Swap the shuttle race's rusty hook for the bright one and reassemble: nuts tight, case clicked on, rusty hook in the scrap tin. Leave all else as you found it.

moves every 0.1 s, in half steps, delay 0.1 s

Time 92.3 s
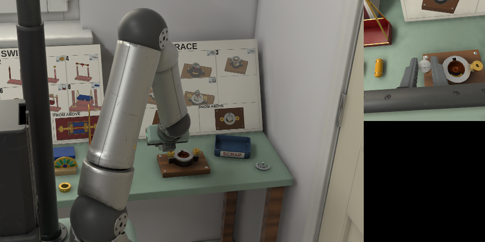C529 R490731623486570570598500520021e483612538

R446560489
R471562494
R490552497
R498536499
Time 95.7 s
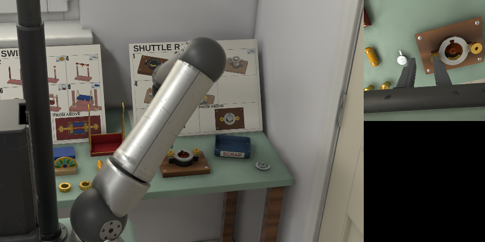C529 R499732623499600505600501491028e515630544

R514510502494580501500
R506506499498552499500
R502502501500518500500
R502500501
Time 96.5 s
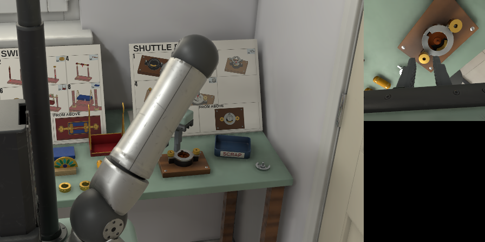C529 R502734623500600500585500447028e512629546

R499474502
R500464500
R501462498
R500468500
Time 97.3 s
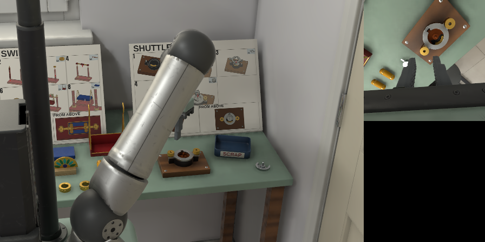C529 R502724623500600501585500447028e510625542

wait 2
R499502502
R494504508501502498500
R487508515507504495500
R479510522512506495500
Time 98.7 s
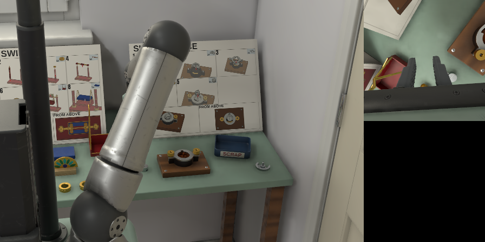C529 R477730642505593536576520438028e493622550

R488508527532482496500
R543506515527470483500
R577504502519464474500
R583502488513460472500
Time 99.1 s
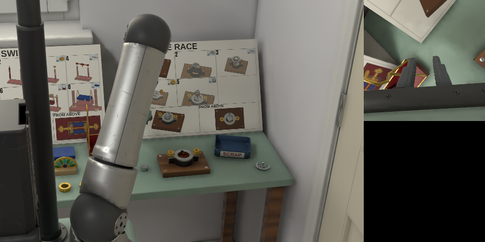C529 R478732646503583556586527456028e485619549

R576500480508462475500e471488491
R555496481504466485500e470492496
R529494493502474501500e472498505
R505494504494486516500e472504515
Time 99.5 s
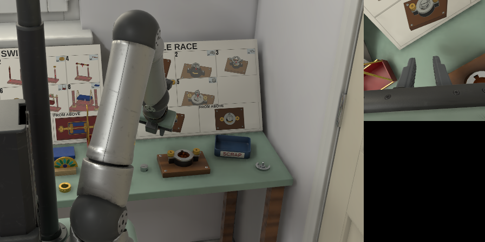C529 R493731643498580561597516483028e479617548

R492496506488496521500e469508521
R491498498482500522500e466510522
R496502486476502516500e464512522
R501504477470506511500e463510519
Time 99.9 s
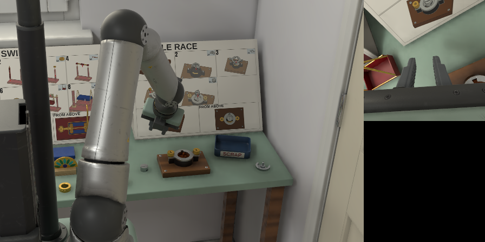C529 R491730643483584552594529484028e472619553

R507502470466510506500e463510519
R514500465465512502500e463510516
R519494461466512497500e463510513
R522490461467514493500
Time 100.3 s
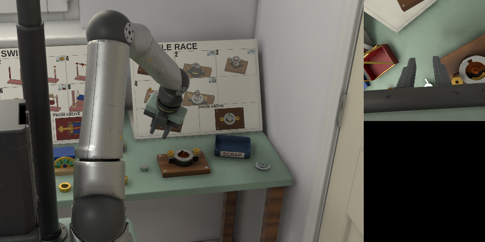C529 R493730636483594530592526470028e464622556

R524486462469516490500
R525482466473516488500
R524482471476516488500
R519484474481514489500
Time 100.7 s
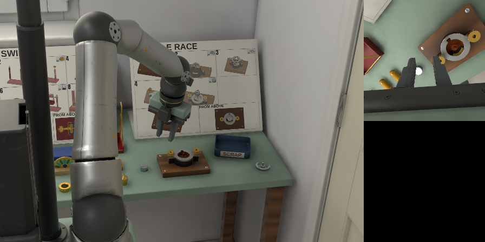C529 R499727628493599511589511455028e458623558

R515484482485512490500
R512486486491508492500
R508492491494504495500
hold
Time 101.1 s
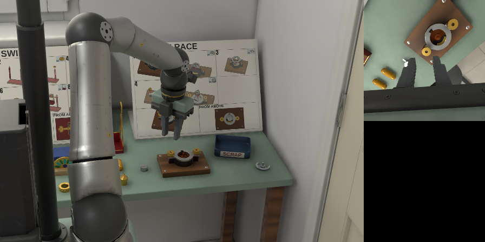C529 R502724624500600501585501448028e455623558

hold
R500514500e487512513
R500526500e479522522
R499538502499500502500e478528526
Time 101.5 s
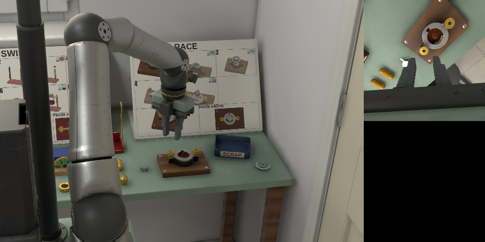C529 R502725623500600500585500447028e453626560

R500540500e483528527
R500534500e489520519
R500522500
hold
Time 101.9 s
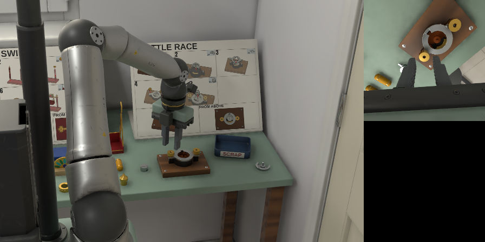C529 R502733623499600500585500447028e450630565

hold
hold
R499514502
R497526500
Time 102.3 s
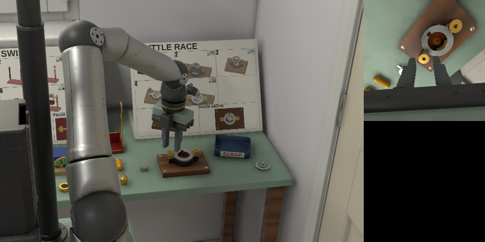C529 R502734623500600500585500447028e450631565

R497526500
R500518500
R502512501
hold
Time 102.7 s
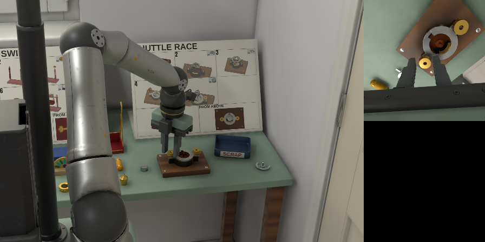C529 R502739624500600500585500447028e451633567

R500500500
R500498500500502500472
hold
hold
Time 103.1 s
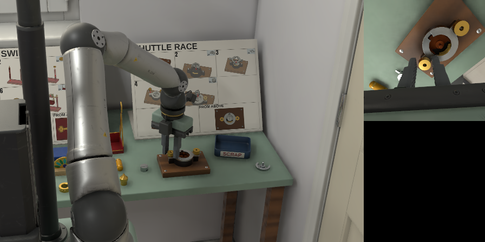C529 R502739623500600500585500447019e450633567

hold
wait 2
R500500500500452500500
R500500500500404500500
R500500500500388500500
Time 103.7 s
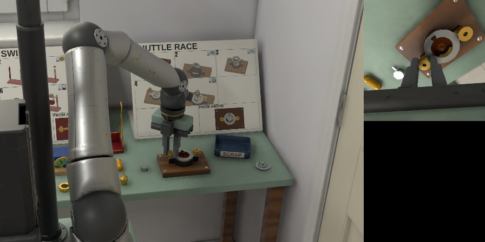C529 R502739623500600499598500479018e454631566

R500500500500386500500
R500500500502386501500
R500500500500388500500
R500500500500388500500e530488489
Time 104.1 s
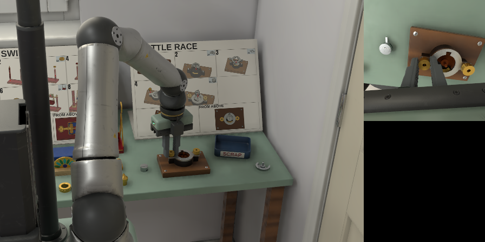C529 R502739623501600500579500561018e462627563

R500500500499388502500
R500500500499388502500
R500500500499388502500
R500500500499388502500
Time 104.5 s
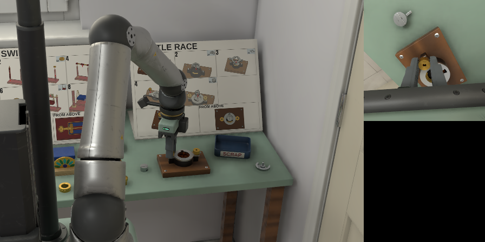C529 R502739623501600500516500599018e468625561

R500498500499386502500
R500498500500388500500
R502498501500388500500
R500498503500388500500e528498492
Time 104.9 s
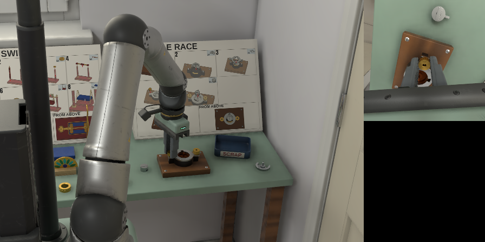C529 R502739623501600500427500569018e477623557

R500498503500386500500
R499498502500386500500
R499498502500388500500
R499498502500388500500
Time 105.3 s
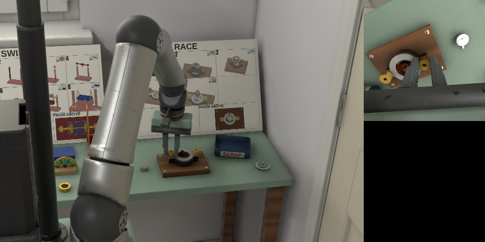C529 R502739623500600501401500489018e484623555

R499498502500388500500
R499498502500388500500
R499498502500386500500
R499498502500386500500e529506493
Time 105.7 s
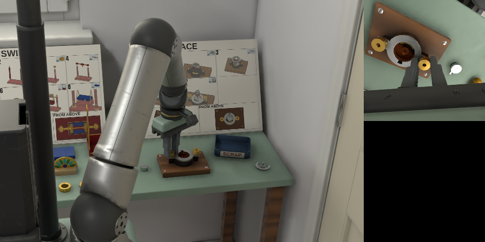C529 R502739623500600501444501417018e492624553

R499498502499388502500
R499498502499388502500
R499498502500388500500
R499498502500388500500
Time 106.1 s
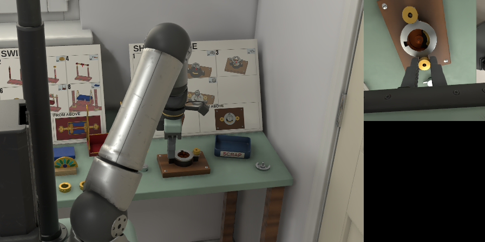C529 R502739623500600500526500404018e500626551

R499498502500388500500
R499498502499388502500
R499498502499396502500e531512494
R499498502500434500500
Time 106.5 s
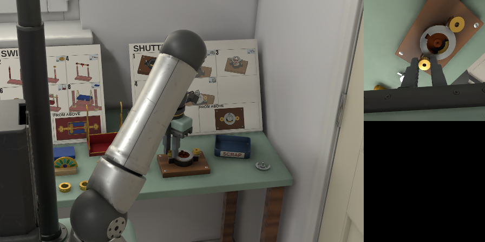C529 R502739623500600499585500447018e506628550

hold
hold
hold
R500498500500500500510
R500498500500500500509
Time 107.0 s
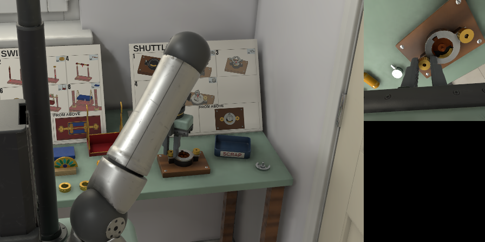C529 R502739623500600499593500464018e508629549

hold
hold
R500502500500528500500
R500502500500572500500
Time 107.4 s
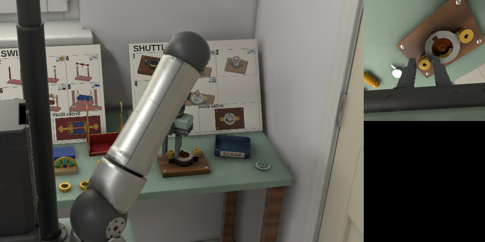C529 R502739624500600500592500462027e507628550

R498500499500602500500
R498498499500612500500
R500500500500612500500
R500500500500612500500
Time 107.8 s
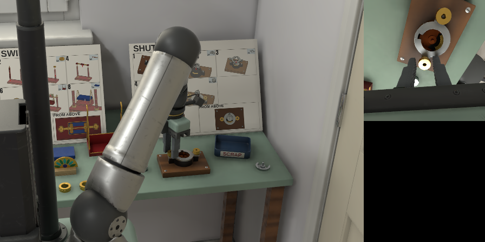C529 R502739623499600500540500408027e500626551

R500500500500614500500
R500500500500612500500
R500500500500612500500
R500498500500612500500e457492511
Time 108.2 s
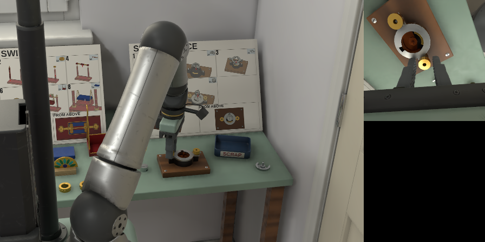C529 R502739623499600500456500410027e493624553

R500500500498612499500
R499500502498612499500
R500500500500612500500
R500500500500612500500
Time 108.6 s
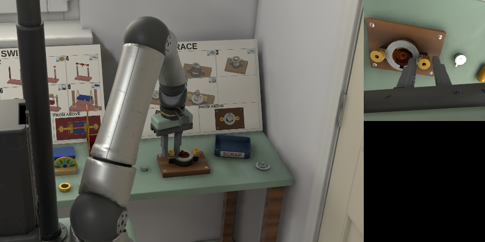C529 R502739624500600500403500474027e484623555

R500500500500614500500
R500500500500612500500
R500500500500612500500
R500500500500612500500
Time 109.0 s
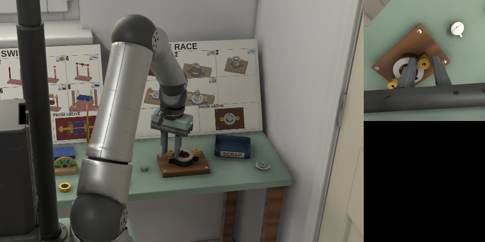C529 R502739624500600500418500557027e478623557

R500500500500612500500
R501500498500612500500
R500502500500612500500e460508514
R498502499500612500500
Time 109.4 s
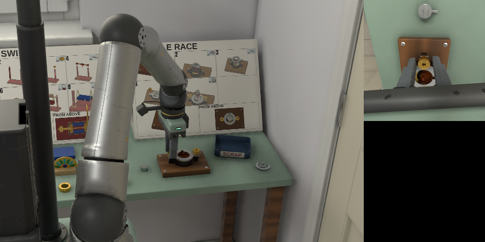C529 R502739623500600500490500599027e470624560

R499500502500612500500
R501500498500612500500
R500500500498612499500
R500500500500614500500
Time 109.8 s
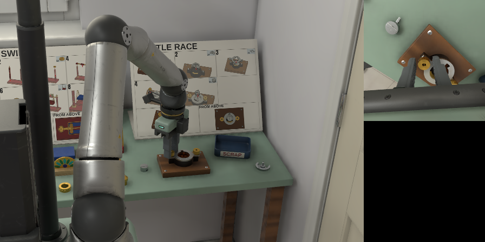C529 R502739623500600500569500573027e462626563

R500500500500614500500
R500500500500612500500
R499500502500610500500e459520515
R500500500500612500500
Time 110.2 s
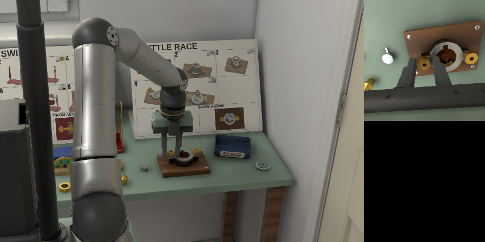C529 R502739624499600500600501494027e454630565

R500500500500586500500
R500500500498540499500
R500500500498510499500
hold
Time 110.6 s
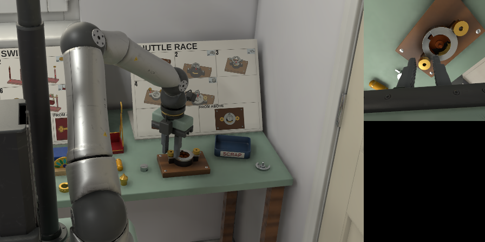C529 R502739624500600500585500447027e450632567

R501500498
R500500500500500500472
R500500500
hold
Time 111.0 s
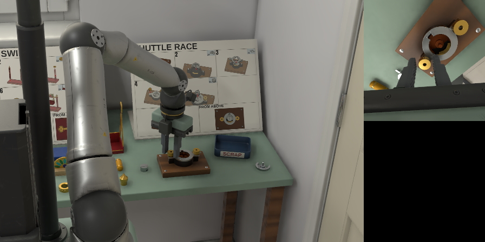C529 R502739623500600500584500446018e450632567

hold
R500500500500474500500
R500500500500428500500
R500500500500396500500
